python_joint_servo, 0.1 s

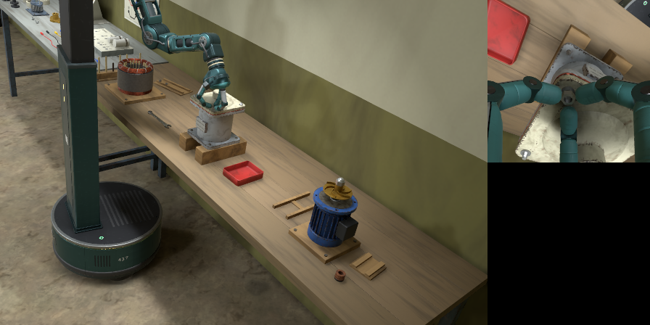R joints 64 24 85 -11 -70 -164, 283 -453 230, 0 0 -100, -18 98 0, 17, tips 0 -17 136, 15 8 137, -15 8 136. Torso joints 833. Base. Camera -478 -1921 986, 46 73 -51, 88 -46 13
arm.servo_j([1.112, 0.412, 1.490, -0.189, -1.227, -2.856])
arm.gripper.move(0.017)
arm.move_thumb(0.000, -0.017, 0.136)
arm.move_index(0.015, 0.008, 0.137)
arm.move_middle(-0.015, 0.008, 0.136)
torso.move(0.833)
base.move(0.000, 0.000, 0.000)

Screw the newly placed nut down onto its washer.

arm.servo_j([1.110, 0.413, 1.484, -0.196, -1.225, -2.845])
arm.gripper.move(0.012)
arm.move_thumb(0.000, -0.012, 0.136)
arm.move_index(0.011, 0.005, 0.137)
arm.move_middle(-0.011, 0.006, 0.136)
